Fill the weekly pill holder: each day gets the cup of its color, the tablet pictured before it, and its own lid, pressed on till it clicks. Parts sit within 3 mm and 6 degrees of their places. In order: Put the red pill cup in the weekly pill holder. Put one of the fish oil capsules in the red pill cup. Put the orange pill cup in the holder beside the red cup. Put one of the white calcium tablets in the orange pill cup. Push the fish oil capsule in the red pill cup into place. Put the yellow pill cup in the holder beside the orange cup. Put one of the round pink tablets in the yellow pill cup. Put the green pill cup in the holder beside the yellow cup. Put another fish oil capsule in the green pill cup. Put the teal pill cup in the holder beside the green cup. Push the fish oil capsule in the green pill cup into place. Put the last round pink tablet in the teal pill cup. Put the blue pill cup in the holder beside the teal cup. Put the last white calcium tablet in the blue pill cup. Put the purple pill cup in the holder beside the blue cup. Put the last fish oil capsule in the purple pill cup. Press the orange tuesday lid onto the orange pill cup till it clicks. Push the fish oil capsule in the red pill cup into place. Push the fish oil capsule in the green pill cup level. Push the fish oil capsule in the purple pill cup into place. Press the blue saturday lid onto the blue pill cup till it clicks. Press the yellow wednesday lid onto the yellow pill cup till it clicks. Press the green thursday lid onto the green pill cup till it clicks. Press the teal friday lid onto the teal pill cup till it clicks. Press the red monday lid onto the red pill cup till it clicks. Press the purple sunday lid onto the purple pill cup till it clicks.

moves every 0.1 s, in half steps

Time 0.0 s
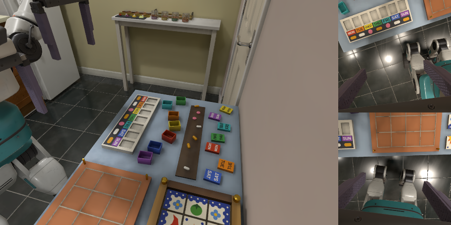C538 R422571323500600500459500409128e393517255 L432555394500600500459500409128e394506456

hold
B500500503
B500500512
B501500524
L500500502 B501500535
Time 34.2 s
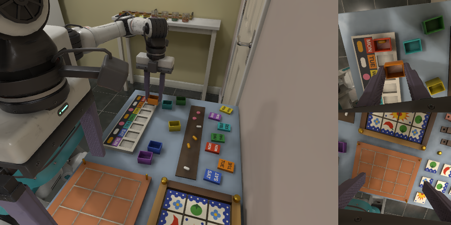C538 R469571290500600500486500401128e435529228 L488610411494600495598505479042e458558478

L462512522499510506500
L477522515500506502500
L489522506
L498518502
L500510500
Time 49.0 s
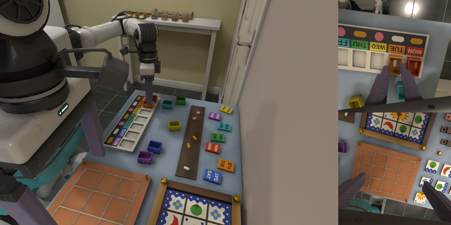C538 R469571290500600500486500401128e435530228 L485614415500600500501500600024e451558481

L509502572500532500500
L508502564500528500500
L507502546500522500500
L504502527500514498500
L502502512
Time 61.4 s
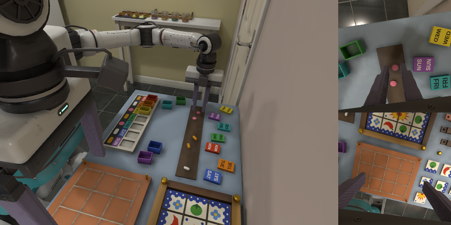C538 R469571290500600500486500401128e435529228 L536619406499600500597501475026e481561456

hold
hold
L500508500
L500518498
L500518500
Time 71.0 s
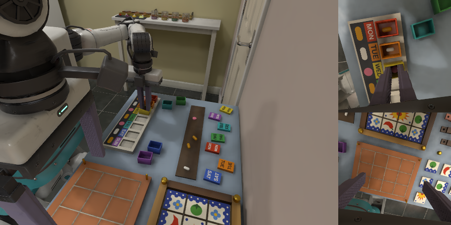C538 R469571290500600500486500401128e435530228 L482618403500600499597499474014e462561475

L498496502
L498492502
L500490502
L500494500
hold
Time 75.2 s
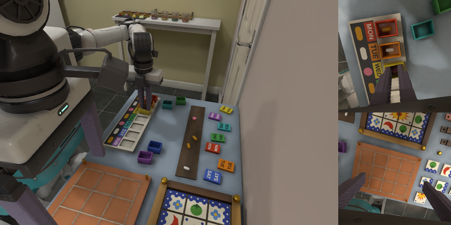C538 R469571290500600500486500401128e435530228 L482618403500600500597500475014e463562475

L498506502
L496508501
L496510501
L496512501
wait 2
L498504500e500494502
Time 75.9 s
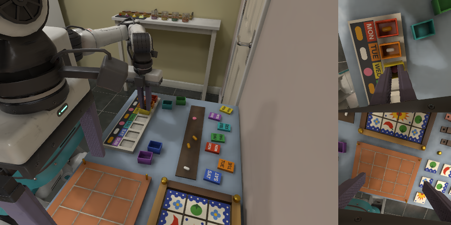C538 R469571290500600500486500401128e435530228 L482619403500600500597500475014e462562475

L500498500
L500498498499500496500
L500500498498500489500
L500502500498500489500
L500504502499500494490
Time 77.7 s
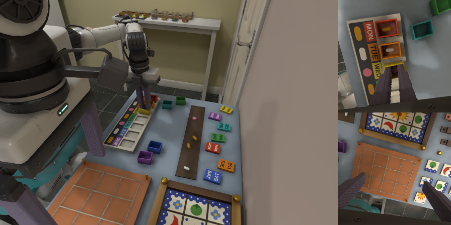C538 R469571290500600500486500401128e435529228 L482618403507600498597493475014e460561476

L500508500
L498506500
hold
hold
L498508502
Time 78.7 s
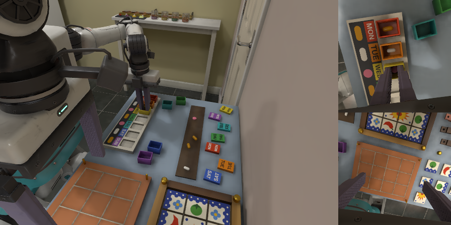C538 R469571290500600500486500401128e435529228 L481620403505600499597495475014e460561477

L500506500
hold
L500506500500500500510
L500504500500500500506
L500502500
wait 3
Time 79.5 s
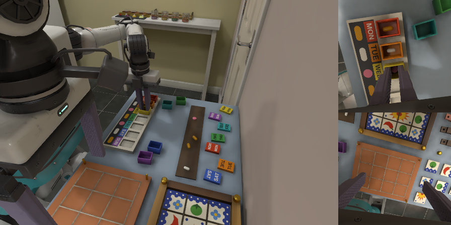C538 R469571290500600500486500401128e435529228 L481620403504600499597495475015e460561476

hold
L500502500500500500508
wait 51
L500500500500500500495
L500498500
hold
hold
hold
hold
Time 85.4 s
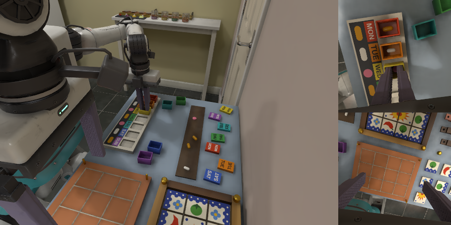C538 R469571290500600500486500401128e435529228 L481620403504600499597495475011e460561476

hold
L500498500501500504496
L500494500502500511500
L500496500
hold
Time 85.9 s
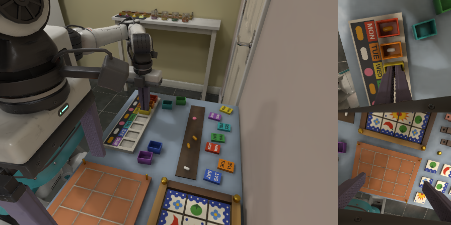C538 R469571290500600500486500401128e435529228 L481619403500600500597500475004e462561475

hold
L502502500
L502504498
L502506498
L500506500
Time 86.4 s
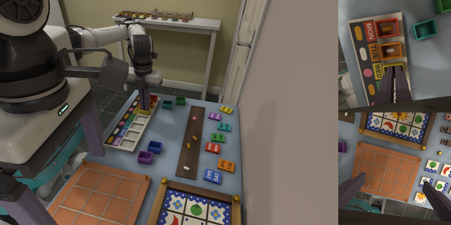C538 R469571290500600500486500401128e435529228 L482620403500600500597500475004e462562475

L498504502
L496504501
L494504501
L494504501
hold
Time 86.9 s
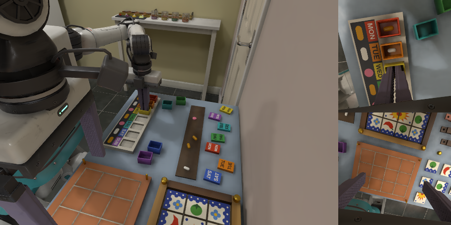C538 R469571290500600500486500401128e435529228 L481620403500600500597500475004e461561475

hold
L498494502
L498484502
L500476500
L502472500
L511476506500498500500
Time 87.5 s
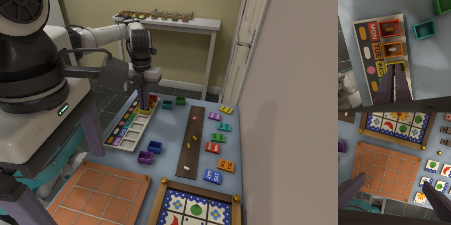C538 R469571290500600500486500401128e435529228 L481615403500600500597500475004e462560475

L524482514500496500540
L546490528500492500540
L565498537500490500540
L574502542500488500540
L578502545502486500538
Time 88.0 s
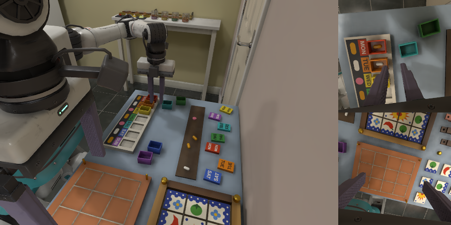C538 R469571290500600500486500401128e435529228 L495613411500600499599500483038e460560477

L580502547502486500500
L580504545500488498500
L573508540500488498500e509494495
L561510534500490498500e511498492
L543508523500494498500e511502492
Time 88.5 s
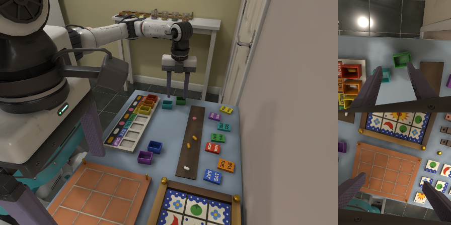C538 R469571290500600500486500401128e435529228 L515615423499600499600501495055e462560475

L526508514500496498500
hold
hold
L500500500
hold
L500502500
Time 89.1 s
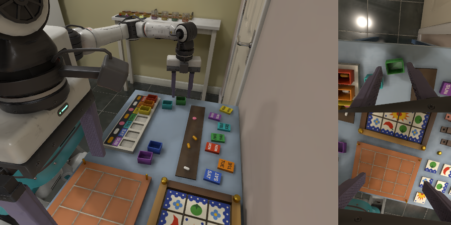C538 R469571290500600500486500401128e435529228 L518616425500600500600500497055e463560474

L500514500
L500524500
L502522500
L502516500
hold
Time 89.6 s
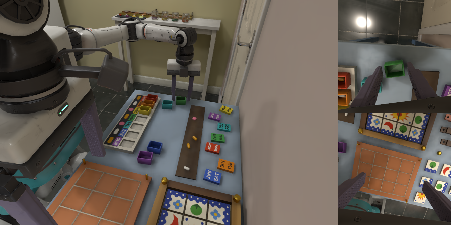C538 R469571290500600500486500401128e435529228 L519620425500600500600500497055e463561474

hold
L500500500502500498483
hold
L500500500500500500500
hold
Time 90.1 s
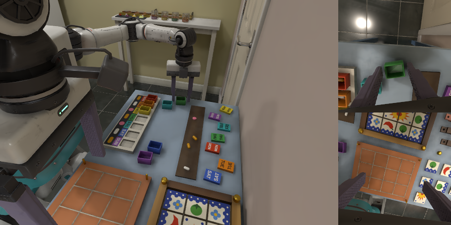C538 R469571290500600500486500401128e435529228 L519621425500600500600500497052e463562474

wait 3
L500500500500500500495
hold
hold
L500476500
L498454498
L487452490500502502500
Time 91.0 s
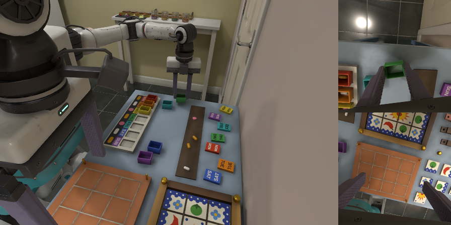C538 R469571290500600500486500401128e435529228 L518615425500600500600500497042e463560474

L475462480500504502500
L452476460497508504500
L430488442497512504500
L419496434497512506500
L416498432495512507500
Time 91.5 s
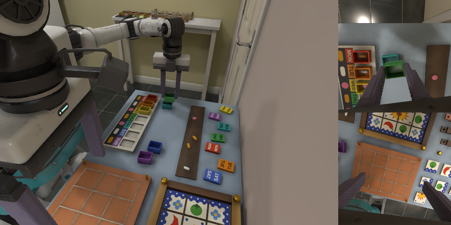C538 R469571290500600500486500401128e435529228 L504609413498600499599502488042e464559474

L414500432495514507500
L416502432495514507500e518494489
L425502437495512505500e521494485
L436504447495510505500
L453514462497506506500
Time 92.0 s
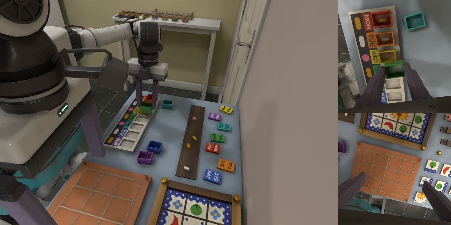C538 R469571290500600500486500401128e435530228 L484610397494600496597505477042e469559470

L471522477497504504500
L488522488
L497518495
L500510500
hold
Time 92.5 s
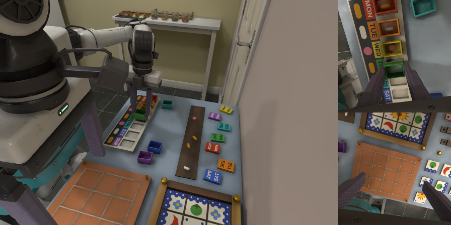C538 R469571290500600500486500401128e435530228 L478615392491600495597507475042e470561469

hold
hold
hold
L502508500502500500500
L502514500
L504510501
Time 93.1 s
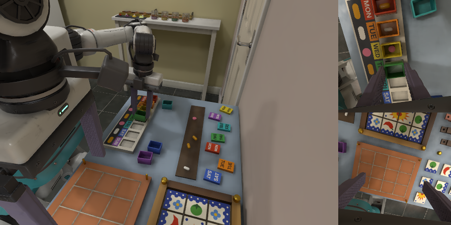C538 R469571290500600500486500401128e435530228 L479616393491600496597507475042e470561468

L504504503500500498500
L502504502503500492500
L498508500508500489500
L498510500508500489500
L498510500504500490500
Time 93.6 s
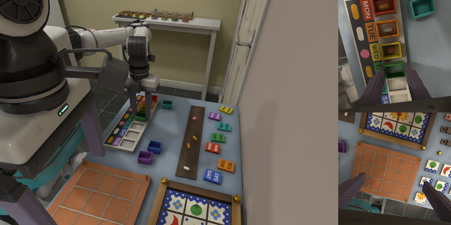C538 R469571290500600500486500401128e435530228 L479618393499600500597501475042e472562467

hold
hold
hold
L500500500502500500513
hold
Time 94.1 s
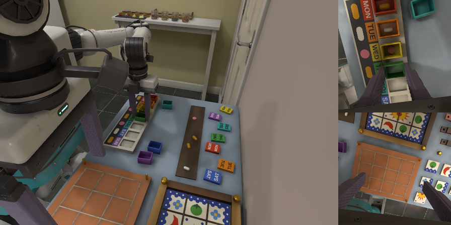C538 R469571290500600500486500401128e435530228 L479619393500600501597500475042e472562466

L500500500500500500500
hold
hold
hold
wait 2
L500488500
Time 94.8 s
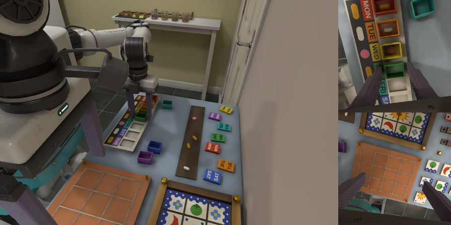C538 R469571290500600500486500401128e435530228 L479619393500600501597500475055e472562466

L502476498
L511476496500496500500
L522480491500490500464
L542488480500480500500
L559494471500472500500
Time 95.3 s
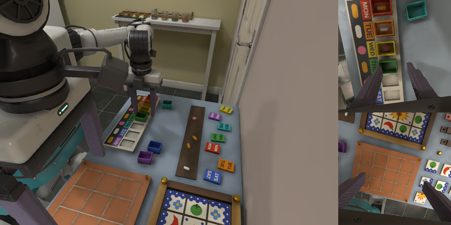C538 R469571290500600500486500401128e435530228 L484613390500600500599500483052e476560463

L568498468500468500500
L570500467500466500500
L572500465500466500500
L572500465500466498500e529492458
L570500467498466498500
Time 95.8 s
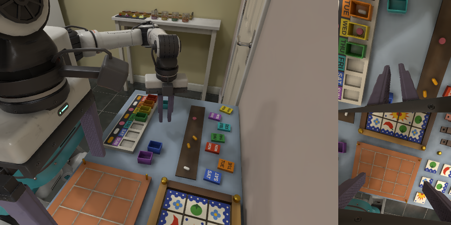C538 R469571290500600500486500401128e435530228 L503613381499600501599501516019e484559451

L570500467498468498500
L572504467500468498500
L570510467500466498500
L564516470498470498500
L555520474498476498500
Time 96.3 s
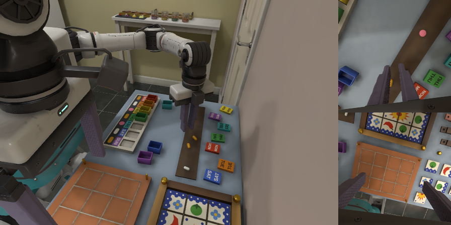C538 R469571290500600500486500401128e435530228 L523615372499600500589501545019e491559438

L537522482500482498500
L522518489500488498500
L511510496
hold
hold
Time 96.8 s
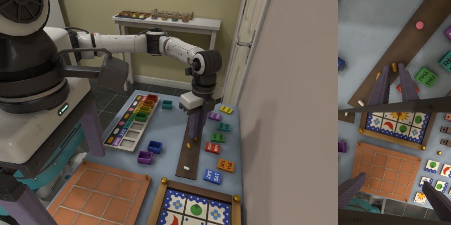C538 R469571290500600500486500401128e435530228 L528619369500600500584500554019e492561434

hold
L500512500
L500522500
L500522500
L500514500
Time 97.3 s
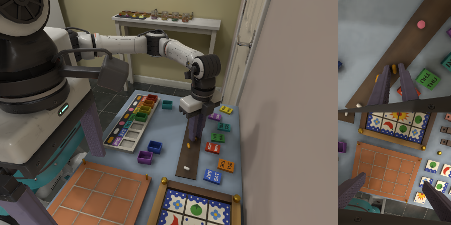C538 R469571290500600500486500401128e435530228 L528622369500600500584500554019e492562434

L500506500
hold
hold
L500500500500502500489
hold
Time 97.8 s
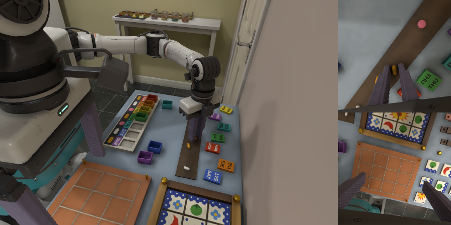C538 R469571290500600500486500401128e435530228 L528623369500600500585500553019e492563434

hold
hold
hold
hold
L500500500500498500497
L500500500500500500506
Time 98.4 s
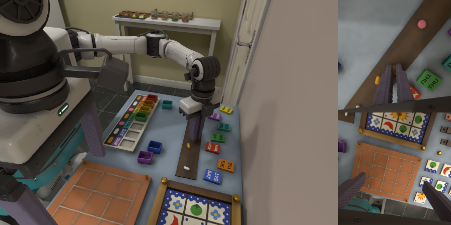C538 R469571290500600500486500401128e435530228 L528623369500600500584500554008e492563434

hold
hold
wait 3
L500478500
L498458500
L489458504498504500500
